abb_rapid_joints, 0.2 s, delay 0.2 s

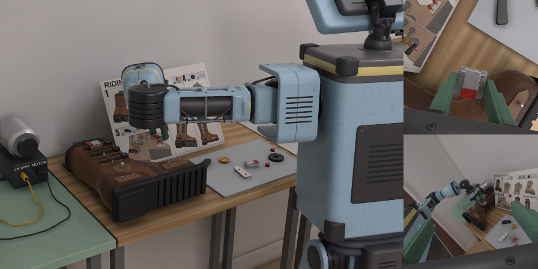R joints 46 48 4 123 -55 70 -3, 343 -204 485, 12 99 -7, 93 -14 -35, 110. L joints 89 91 -88 107 -81 71 -39, 368 482 167, 17 -23 -96, -79 -61 1, 38. Torso joints 514. Base. Camera -1331 857 978, 87 -26 -42, -27 -96 5
T_ROB_R: MoveAbsJ [45.7,47.5,4.5,122.6,-54.7,70.1,-2.8], vmax, fine, tool0;
T_ROB_R: g_MoveTo 110.0;
T_ROB_L: MoveAbsJ [89.4,90.9,-87.8,106.8,-81.2,70.7,-38.7], vmax, fine, tool0;
T_ROB_L: g_MoveTo 38.3;
Set_torso [513.8];
Set_base [0.0,0.0,0.0];

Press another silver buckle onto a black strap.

T_ROB_L: MoveAbsJ [87.5,88.6,-85.2,82.3,-73.2,79.4,-73.0], vmax, fine, tool0;
T_ROB_L: g_MoveTo 29.3;
